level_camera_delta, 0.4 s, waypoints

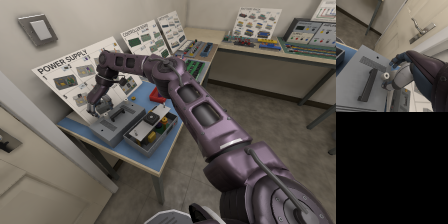R -267 381 375, 0 100 -1, -72 0 -69, 49, tips 12 8 105, 20 70 106, 6 70 105, -9 34 55, -19 33 49. Base. Head -31 46. Camera 482, 0 72 70, 100 0 0

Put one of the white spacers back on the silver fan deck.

R498504501500500500498t500503500i500498500m500497500r500500500l501500501 B500500500
